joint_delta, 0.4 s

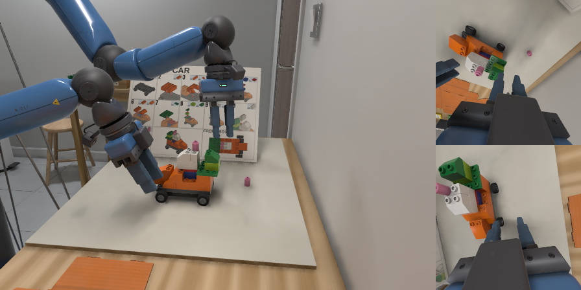R joints -21 -1 109 0 -82 17, 488 -58 84, 40 15 -90, 10 -99 -12, 38. L joints -12 31 81 9 -104 129, 618 65 163, 10 -18 -98, 91 41 2, 22. Torso joints 704. Base. Camera 743 -614 396, -18 92 -36, 98 20 1

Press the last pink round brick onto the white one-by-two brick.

L545534309510710631504 B500500500
